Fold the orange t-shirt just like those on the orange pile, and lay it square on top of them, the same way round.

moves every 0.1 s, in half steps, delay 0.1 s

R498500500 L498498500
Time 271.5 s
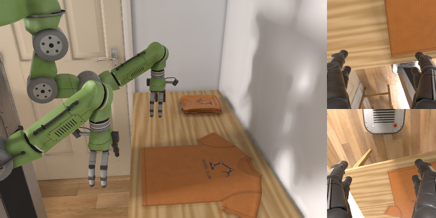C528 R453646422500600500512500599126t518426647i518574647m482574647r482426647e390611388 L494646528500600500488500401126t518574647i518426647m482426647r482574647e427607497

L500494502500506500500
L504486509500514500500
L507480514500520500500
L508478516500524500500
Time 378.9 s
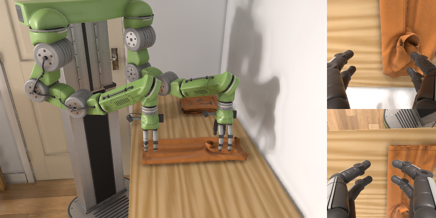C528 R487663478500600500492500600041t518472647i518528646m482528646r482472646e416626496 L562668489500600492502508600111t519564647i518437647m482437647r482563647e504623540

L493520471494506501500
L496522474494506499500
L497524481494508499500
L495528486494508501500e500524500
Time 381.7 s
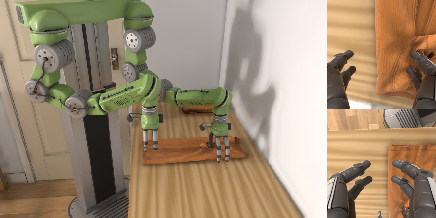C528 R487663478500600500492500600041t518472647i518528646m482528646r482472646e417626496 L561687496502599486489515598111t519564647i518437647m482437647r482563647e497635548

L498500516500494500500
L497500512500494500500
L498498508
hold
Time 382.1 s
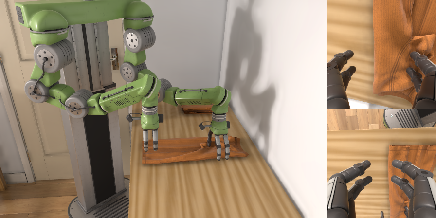C528 R487663478500600500492500600041t518472647i518528646m482528646r482472646e417626496 L561687499502599486484514598111t519564647i518437647m482437647r482563647e496635550

hold
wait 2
L496490501
L495478503
L497470505
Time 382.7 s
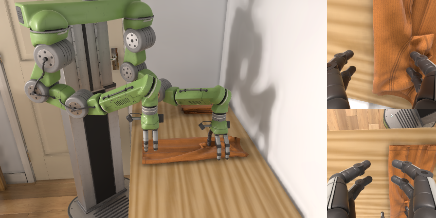C528 R487663478500600500492500600041t518472647i518528646m482528646r482472646e417626496 L561686500502599486484514598111t519564647i518437647m482437647r482563647e496635550

L497468505502500500500
L499466506504502501500
L500464508506504499500
L502464509508504500500
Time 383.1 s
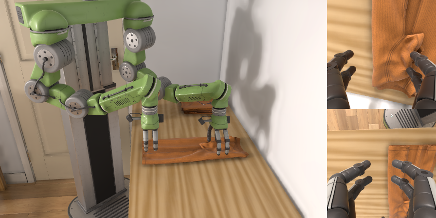C528 R487663478500600500492500600041t518472647i518528646m482528646r482472646e417626496 L561680500502599487485513598111t519564647i518437647m482437647r482563647e496632550

L504464507510506502500
L508464508510506502500
L508464510508506500500
L510466511508504500500
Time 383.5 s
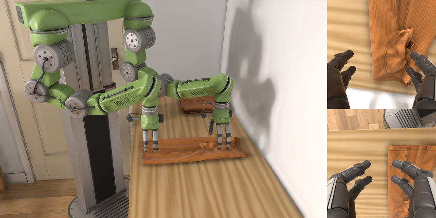C528 R487663478500600500492500600041t518472647i518528646m482528646r482472646e417626496 L563672503501600494489506599111t519564647i518437647m482437647r482563647e499626547

L510470511508504502500
L508474508508504502500
L509478506506504499500
L503486505
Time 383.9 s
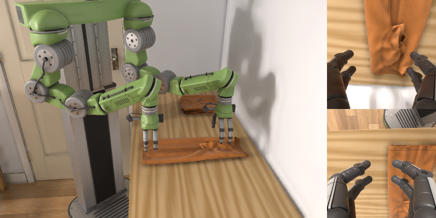C528 R487663478500600500492500600041t518472647i518528646m482528646r482472646e417626496 L565666505500600499492501600111t519564647i518437647m482437647r482563647e502623546

L500494502
L498498501
hold
Lt500496500i500502500m500502500r500497500
L495504503t500490500i500507500m500507500r500492500
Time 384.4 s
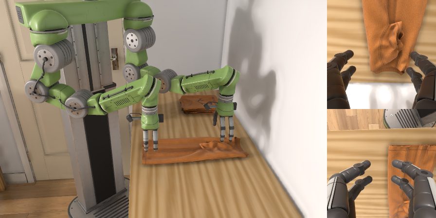C528 R487663478500600500492500600041t518472647i518528646m482528646r482472646e417626496 L566665505500600500493500600111t519563647i518437647m482437647r482563647e503622545

L490508506t500487500i500511500m500511500r500488500
L487512509i500511500m500511500r500488500
L489512510500500500500t500494500i500511500m500511500r500488500
L489514510i500511500m500511500r500488500
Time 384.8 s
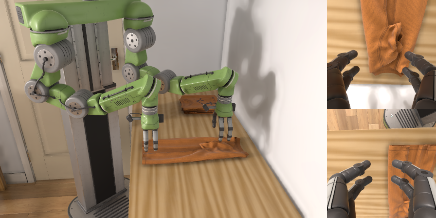C528 R487663478500600500492500600041t518472647i518528646m482528646r482472646e417626496 L564666506500600500493500600089t519551647i518446647m482446647r482552647e501623546

L489516510t500496500i500511500m500511500r500488500
L487518509502500500500t500494500i500511500m500511500r500495500
L487518509t500492500i500505500m500505500r500495500
L489518510t500491500i500505500m500505500r500497500
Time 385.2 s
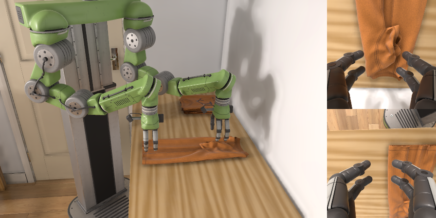C528 R487663478500600500492500600041t518472647i518528646m482528646r482472646e417626496 L562670508500600501493499600072t519547647i518459647m482459647r482539647e499625548

L489520510t500496500i500502500m500502500r500498500
L490522508t500494499i500514498m500514498r500487498
L490522506t500498500i500501500m500502500r500499500
L492522506502500500500t500494499i500507499m500507499r500493499
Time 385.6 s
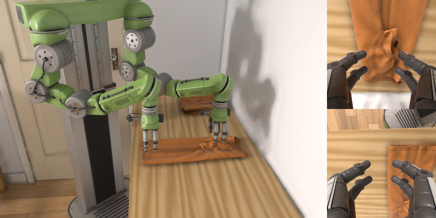C528 R487663478500600500492500600041t518472647i518528646m482528646r482472646e417626496 L561675510500600501493499600058t519539646i518465647m482465647r482535646e497628549

L495522505t500499501i500495501m500495501r500505501
L493522502i500496500m500496500
L493520502
L495518503502500500500
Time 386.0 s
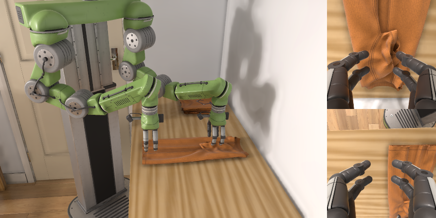C528 R487663478500600500492500600041t518472647i518528646m482528646r482472646e417626496 L560680511499600502493498600053t519535647i518466647m482466647r482534647e496630550

L495518503
L496518501
L498514501500500498500
L498508500
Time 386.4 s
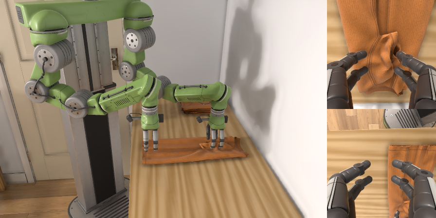C528 R487663478500600500492500600041t518472647i518528646m482528646r482472646e417626496 L559685511499600503493497600056t519536647i518464647m482464646r482536647e495632551

hold
hold
hold
L498500501
L498504501
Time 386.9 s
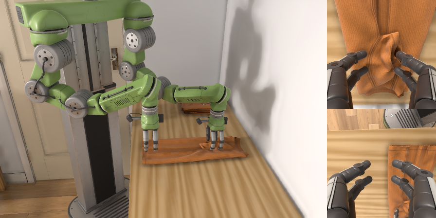C528 R487663478500600500492500600041t518472647i518528646m482528646r482472646e417626496 L559685511500600503493497600056t519536647i518464647m482464646r482536647e495633551

L498508501
L498506501
L498506501
L498506501
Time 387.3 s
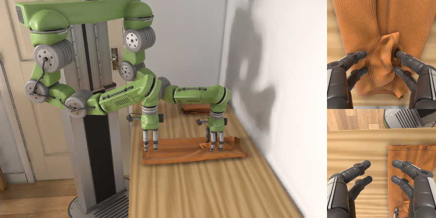C528 R487663478500600500492500600041t518472647i518528646m482528646r482472646e417626496 L559687511500600503493497600056t519536647i518464647m482464646r482536647e494633551

L498504500
L498504500
hold
hold
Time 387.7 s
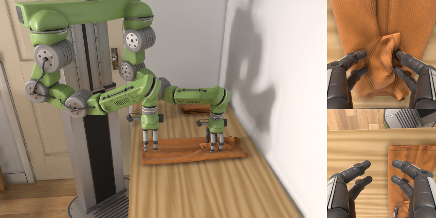C528 R487663478500600500492500600041t518472647i518528646m482528646r482472646e417626496 L559688511500600503493497600056t519536647i518464647m482464646r482536647e494634551

hold
hold
hold
hold
L498500501
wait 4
L498500500t500505500i500495500m500495500r500505500
Lt500511500i500489500m500489500r500511500
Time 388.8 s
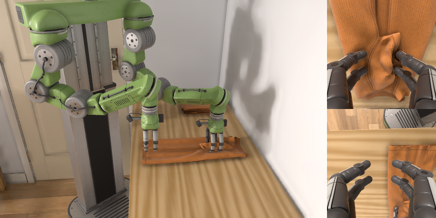C528 R487663478500600500492500600041t518472647i518528646m482528646r482472646e417626496 L559688511500600503493497600056t519536647i518464647m482464646r482536647e494634551

Lt500516500i500484500m500484500r500516500
Lt500517500i500483500m500483500r500517500
hold
L500500502
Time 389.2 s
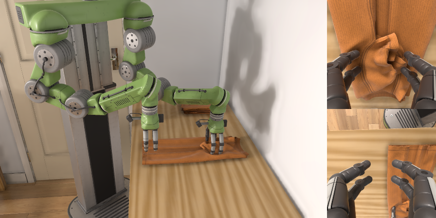C528 R487663478500600500492500600041t518472647i518528646m482528646r482472646e417626496 L559689511500600503493497600094t519556647i518446647m482446647r482554647e494634551

hold
hold
hold
L498500500
hold
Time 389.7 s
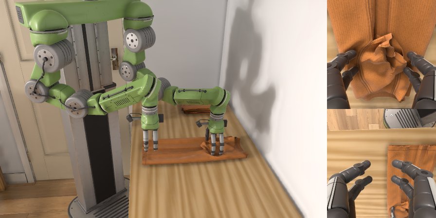C528 R487663478500600500492500600041t518472647i518528646m482528646r482472646e417626496 L559689511500600503493497600098t519557647i518443647m482444647r482556647e494634551

hold
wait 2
L498500501
hold
hold
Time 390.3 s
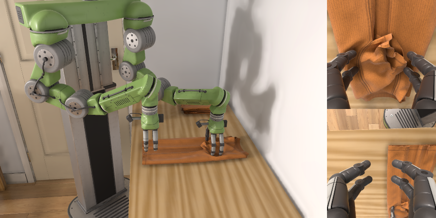C528 R487663478500600500492500600041t518472647i518528646m482528646r482472646e417626496 L559689511500600503493497600098t519557647i518443647m482444647r482556647e494635551

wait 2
L498500500
hold
L498500501
L498500501
hold
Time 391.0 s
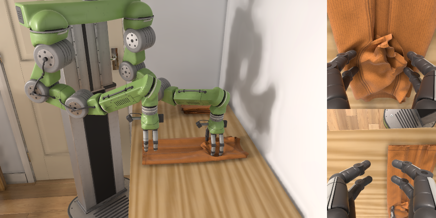C528 R487663478500600500492500600041t518472647i518528646m482528646r482472646e417626496 L559690512500600503493497600098t519557647i518443647m482444647r482556647e494635551

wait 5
Lt500502500i500497500m500497500r500503500
L500502500502502500500t500508500i500491500m500491500r500509500
L500502500502504500500t500510500i500486500m500486500r500514500
L501502502500506500500t500510500m500488500
L501500502500506500500t500507499m500491499
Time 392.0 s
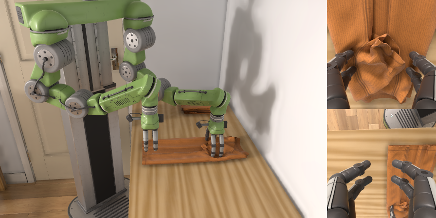C528 R487663478500600500492500600041t518472647i518528646m482528646r482472646e417626496 L559690511499600504494496600113t519564647i518436647m482436647r482564647e495635550

L501500502500504500500m500495500
L500502502500504500500
L500504502500506500500m500498500
L502504500500506500500
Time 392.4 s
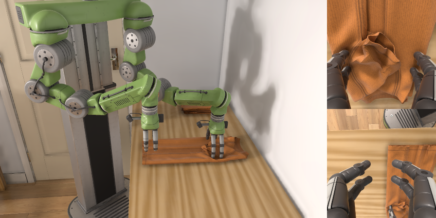C528 R487663478500600500492500600041t518472647i518528646m482528646r482472646e417626496 L560691512500600504498496600126t519571646i518429647m482427647r482571647e495635551

L502504500500506500500m500500499
hold
L501502502502504499500
L501502502502506499500m500501500
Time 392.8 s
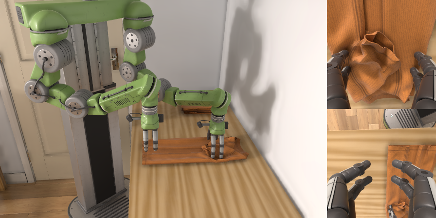C528 R487663478500600500492500600041t518472647i518528646m482528646r482472646e417626496 L560691512500600503502497600126t519571646i518429647m482427646r482571647e495635551

L501500502502506500500
L501502502502506500500m500502501
L501502502502506500500m500502501
Li500502501m500503501
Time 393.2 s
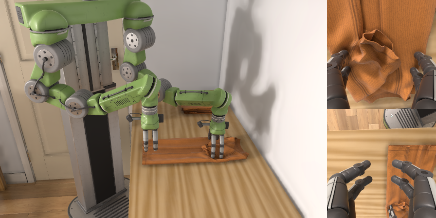C528 R487663478500600500492500600041t518472647i518528646m482528646r482472646e417626496 L561691512500600503507497600126t519571646i518428646m482427646r482571647e496636550

L500502502502502500500
Lm500503501
Lm500503501
hold
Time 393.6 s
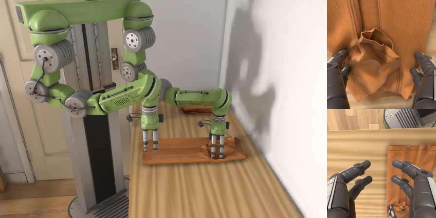C528 R487663478500600500492500600041t518472647i518528646m482528646r482472646e417626496 L562691512500600503508497600126t519571646i518428647m482428646r482571647e496636550

L497500503i500503501m500504502
L497490503
L498478501
L498468500i500501500m500503501
L498460500i500499500m500500499
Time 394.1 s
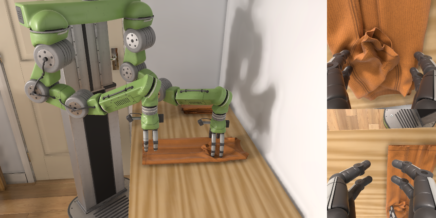C528 R487663478500600500492500600041t518472647i518528646m482528646r482472646e417626496 L562688512500600504508496600125t519571646i518430647m482431648r482571647e496635550

L500458502500498500500i500498499m500498499
L501456504498496500500
L504456509498492500500
L508458516498490500500
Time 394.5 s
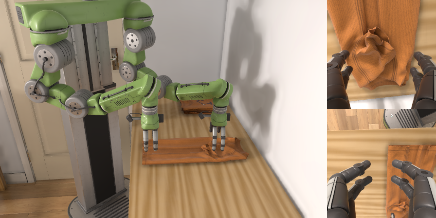C528 R487663478500600500492500600041t518472647i518528646m482528646r482472646e417626496 L562680513500600503506497600126t519571646i518429647m482429647r482571647e497631550

L511462521498490500500
L515466524498490501500
L515470524498490501500
L515472524498492500500
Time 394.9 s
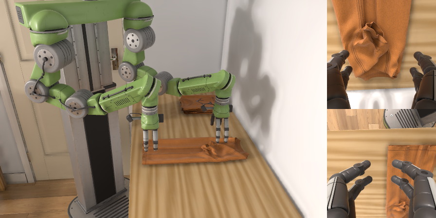C528 R487663478500600500492500600041t518472647i518528646m482528646r482472646e417626496 L565672517500600501498499600126t519571646i518429646m482429647r482571647e498627551

L513476522500492500500
L511482521500494500500
L507488512
L501496504500498500500
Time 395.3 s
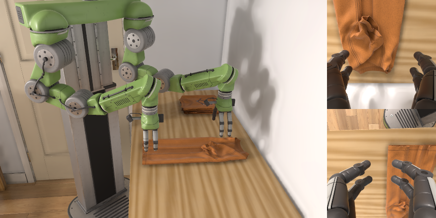C528 R487663478500600500492500600041t518472647i518528646m482528646r482472646e417626496 L568668522500600500493500600126t519571646i518429646m482429647r482571647e500624552

hold
hold
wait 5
R498494500e500496500 L498494500e500496500
R498482500e500484500 L498480500e500484500
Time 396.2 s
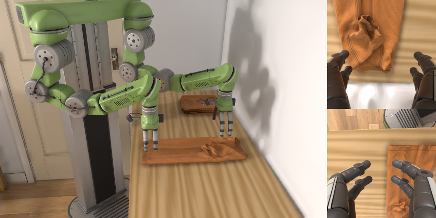C528 R487663478500600500492500600041t518472647i518528646m482528646r482472646e417626496 L568668522500600501493499600126t519571646i518429646m482429647r482571647e500623552

R498464501e502470499 L498462500e500470498
R498456501e502462499 L496456501e500462498
R498456501e502460500 L496456501e500460500
R496460499e500460500 L498458500e500460500
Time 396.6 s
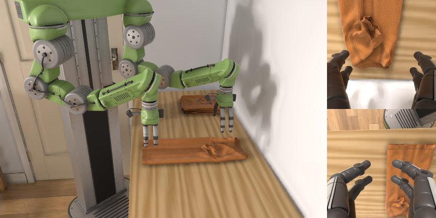C528 R487657478500600500492500600041t518472647i518528646m482528646r482472646e417620496 L568661522500600501493499600126t519571646i518429646m482429647r482571647e500618552

R496464499e500462500 L498462500e500462498
R498476500e498472500 L498474500e498470501
R498490501e500488500
L498498501
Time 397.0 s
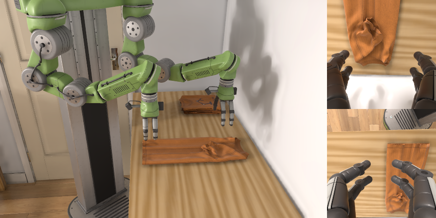C528 R487650478500600500492500600041t518472647i518528646m482528646r482472646e417612496 L568654521500600500493500600126t519571646i518429646m482429647r482571647e500610552

hold
Re500498500 Le498500500
hold
B500499502
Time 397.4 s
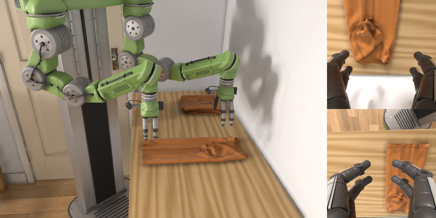C528 R487650478500600500492500600041t518472647i518528646m482528646r482472646e417612496 L568654522500600500493499600126t519571646i518429646m482429647r482571647e500610552

B501497508
B502494518
B503490529
B504486539
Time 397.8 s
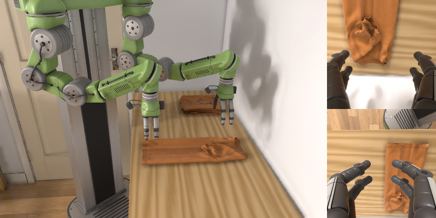C528 R488650479500600500490500599041t518472647i518528646m482528646r482472646e417612494 L568654524500600500490500600126t519571646i518429646m482429647r482571647e499610553

B505483548
B506481556
B506478564
B507476570
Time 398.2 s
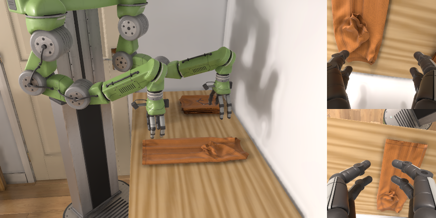C528 R493650482500600500476500597041t518472647i518528646m482528646r482472646e421612488 L566654538500600500477499597126t519571646i518429646m482429647r482571647e494610557

B508474575
B509473579
B509472581
B510472582
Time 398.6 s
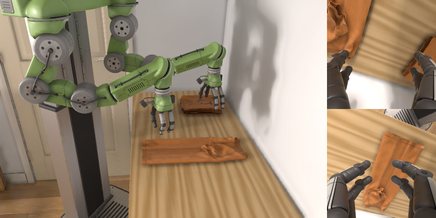C528 R501650490500600500453500588041t518472647i518528646m482528646r482472646e430612477 L558654563500600500454500589126t519571646i518429646m482429647r482571647e482610564

B510472582
B509473580
B508474577
B508475573
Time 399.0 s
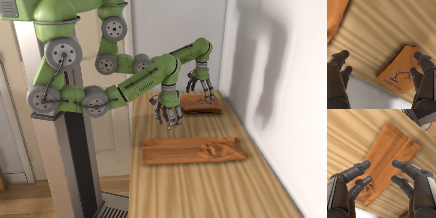C528 R507650500500600500434500575041t518472647i518528646m482528646r482472646e441612470 L545654583500600500434499575126t519571646i518429646m482429647r482571647e471610567

B507477567
B506479560
B506482552
B505485543
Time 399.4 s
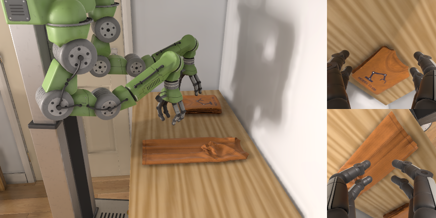C528 R509650507500600500422500562041t518472647i518528646m482528646r482472646e448612467 L532654596500600500422500563126t519571646i518429646m482429647r482571647e463610567

B503488534
B502492524
B501495513
hold
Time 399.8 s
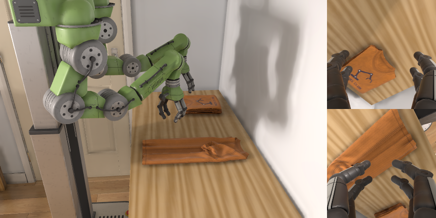C528 R510650512500600500416500554041t518472647i518528646m482528646r482472646e453612466 L524654603499600500416499554126t519571646i518429646m482429647r482571647e458610567

hold
hold
hold
hold
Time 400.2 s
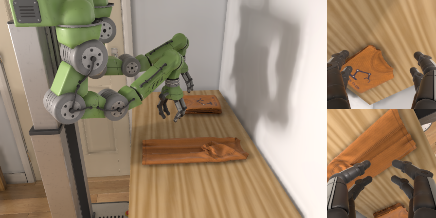C528 R510650512500600500415500553041t518472647i518528646m482528646r482472646e454612466 L523654603500600500415500553126t519571646i518429646m482429647r482571647e458610566

hold
hold
R497500497t500499500i500501500m500501500r500499500 L497498497500502500500t499499500i500501500
R494502492500498500500t500498500i500502500m500502500r500498500 L493500488500508500500t499493500i500507500m500506500r500494500
R492506490500496500500 L487504478500516500500t500488500i500512500m500511500r500489500
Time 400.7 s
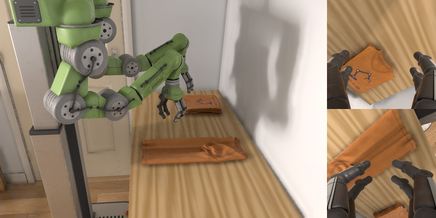C528 R510650512500600500415500553041t518471647i518529646m482528646r482472647e454612466 L523654603499600500416499554125t519570646i518429647m482429647r482571647e458610566

R491508485500496500500t500499500 L482504471500522500500t500489500i500512500m500511500r500489500
R490510483500496500500 L483504469500524500500t500492500i500512500m500511500r500490500
R488510483500496500500 L483506467500526500500t500495500i500512500m500511500r500490500
R488512483500494500500 L481508467500526500500t500496500i500512500m500511500r500489500
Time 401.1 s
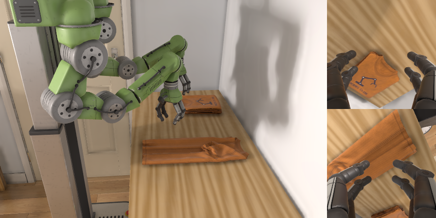C528 R508652509500600500413500550044t518470647i518530646m482530646r482470647e452613464 L520655597500600500426499567097t518557647i518444647m482443647r482557647e454611563

R489512485500494500500 L482508465500528500500t500495500i500512500m500511500r500489500
R487514485500494500500 L482508465500528500500t500493500i500512500m500511500r500489500
R488514483500494500500 L480508464500528500500t500492500i500512500m500511500r500489500
R488514481500494500500 L479508462498530500500t500491500i500512500m500511500r500489500
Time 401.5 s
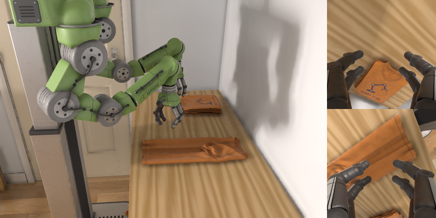C528 R505655506500600500411500546044t518470647i518530646m482530646r482470647e448616460 L515657589500600501443499582073t518549647i518460647m482458647r482543647e447615559

R486514482500494500500 L479508462498532501500t500491500i500506500m500512500r500488500
R486516482500494500500 L479510462500532502500t500491500i500505500m500505500r500495500
R486516482500492500500 L479510462500532500500t500490500i500504500m500505500r500494500
R486514482500492500500 L479510460500532500500t500496500i500502499r500498499
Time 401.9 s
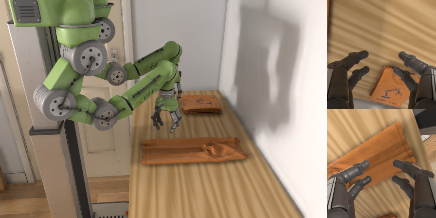C528 R503658502500600500409500542044t518470647i518530646m482530646r482470647e445617458 L512659582500600501461499592057t518539647i518467647m482467647r482534647e443616556

R486516480500492500500 L479510460500534500500t500493499i500513497m500514497r500485497
R486518482500492500500 L479512460500534502500t500498500i500501500m500502500r500498500
R498500500500500500500 L498498500500500500500t500495500
Lt500493499i500506499m500506499r500494499
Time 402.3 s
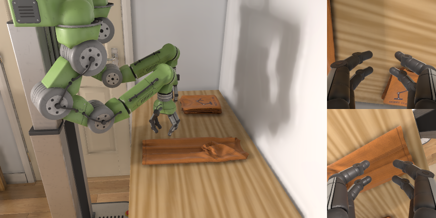C528 R502660500500600500408500539044t518470647i518530646m482530646r482470647e442619456 L509660577501600501475499597045t518533646i518472646m482472646r482528646e439618554

Lt500483496i500522493m500522493r500478493
R498498500 Lt500475491i500535485m500535484r500465484
Lt500477491m500528486r500472486
Lt500487495i500515493m500515493r500485493
